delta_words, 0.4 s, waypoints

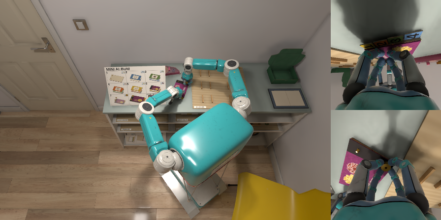R 160 1300 1027, 1 100 0, 85 -1 -52, 18, tips 0 -15 124, 16 0 124, 0 16 124, -16 0 124. L 104 1298 925, 33 77 54, -91 42 -3, 12, tips 0 13 123, 13 0 123, 0 -13 123, -12 0 123. Base. Camera 1327, -1 86 51, 100 1 0

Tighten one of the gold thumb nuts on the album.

R down 3 cw 19 close 17t500521485i471500478m500470478r530500478 L down 4 tipaway 0 open 3t500502501i504500502m500499501r500500500 B500500500
